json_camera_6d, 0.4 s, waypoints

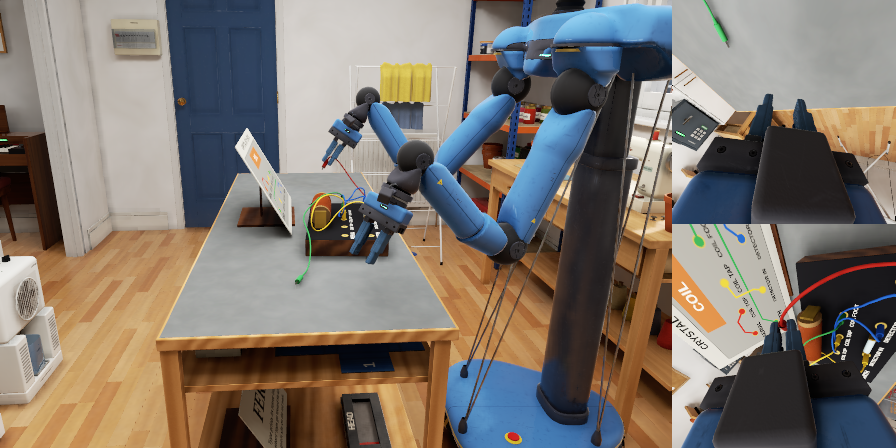R -25 -200 1566, -56 82 12, 83 54 14, 11. L 59 62 1049, -46 88 13, 77 47 -44, 31. Base. Camera 493, 1 -95 -31
{"right": {"position": [-0.025, -0.200, 1.566], "rotation": [-0.052, -0.183, 0.982, 0.830, 0.539, 0.144], "gripper": 0.011}, "left": {"position": [0.059, 0.062, 1.049], "rotation": [0.446, 0.100, 0.890, 0.766, 0.471, -0.437], "gripper": 0.031}, "base": [0.000, 0.000, 0.000]}

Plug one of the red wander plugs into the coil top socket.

{"right": {"position": [-0.006, -0.190, 1.476], "rotation": [0.007, -0.396, 0.918, 0.780, 0.577, 0.243], "gripper": 0.000}, "left": {"position": [0.059, 0.062, 1.049], "rotation": [0.446, 0.100, 0.889, 0.766, 0.471, -0.437], "gripper": 0.031}, "base": [0.000, 0.000, 0.000]}
